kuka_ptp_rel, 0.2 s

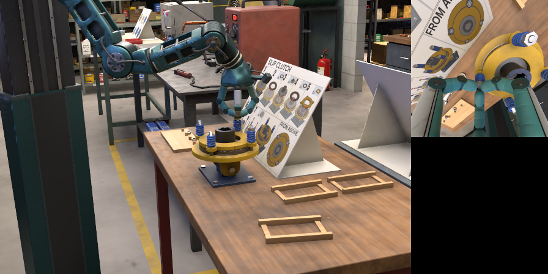R joints -40 23 87 23 -78 145, 421 340 147, 0 0 -100, -22 -97 0, 8, tips 0 -13 137, 10 6 135, -10 6 135. Torso joints 824. Base. Camera 1456 -641 529, -74 61 -29, 65 76 -4

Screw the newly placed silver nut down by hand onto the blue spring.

PTP_REL {A1 -1.03, A2 -0.49, A3 2.65, A4 -5.19, A5 0.42, A6 8.61}
GRIP(10.0)
SET_index({index_x 0.0, index_y -0.1, index_z 1.4})
SET_middle({middle_x 0.4, middle_y 0.5, middle_z 1.1})
